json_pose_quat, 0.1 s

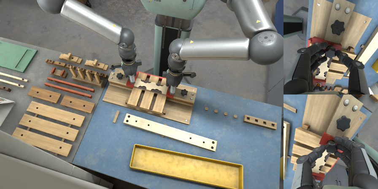R 370 -120 103, -1 0 -100, -87 -50 1, 28, tips 0 -22 144, 23 17 145, 0 23 147, -23 16 145. L 372 96 105, 1 0 -100, 98 20 1, 28, tips 0 22 145, 23 -17 146, 0 -24 147, -23 -17 145. Base. Camera 898 125 1064, -42 -15 -90, -29 96 -3
{"right": {"position": [0.370, -0.120, 0.103], "rotation": [0.002, 0.866, -0.499, -0.005], "gripper": 0.028, "thumb": [0.000, -0.022, 0.144], "index": [0.023, 0.017, 0.145], "middle": [0.000, 0.023, 0.147], "ring": [-0.023, 0.016, 0.145]}, "left": {"position": [0.372, 0.096, 0.105], "rotation": [0.002, 0.632, 0.775, 0.004], "gripper": 0.028, "thumb": [0.000, 0.022, 0.145], "index": [0.023, -0.017, 0.146], "middle": [0.000, -0.024, 0.147], "ring": [-0.023, -0.017, 0.145]}, "base": [0.000, 0.000, 0.000]}

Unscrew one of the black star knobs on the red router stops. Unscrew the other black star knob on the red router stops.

{"right": {"position": [0.369, -0.121, 0.103], "rotation": [0.000, 0.964, -0.267, -0.005], "gripper": 0.014, "thumb": [0.000, -0.015, 0.142], "middle": [0.000, 0.016, 0.145]}, "left": {"position": [0.371, 0.094, 0.106], "rotation": [0.000, 0.418, 0.908, 0.004], "gripper": 0.014, "thumb": [0.000, 0.013, 0.143], "index": [0.023, -0.016, 0.146], "middle": [0.000, -0.015, 0.145], "ring": [-0.023, -0.016, 0.146]}}
